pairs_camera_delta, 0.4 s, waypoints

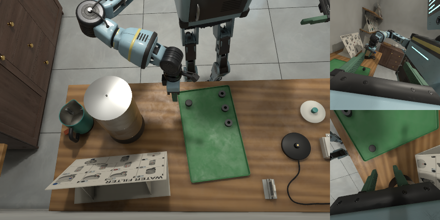R 43 -69 1059, 9 50 86, -5 86 -50, 44. L 449 -346 837, -98 15 10, -12 -96 25, 110. Base. Camera 1148, -6 -36 -93

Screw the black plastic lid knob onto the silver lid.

R: position x=+51 y=+16 z=+93 rotation rx=+5.4 ry=-13.6 rz=-25.6 grip=+3 | L: position x=+0 y=-1 z=-1 rotation rx=-0.2 ry=+0.0 rz=+0.0
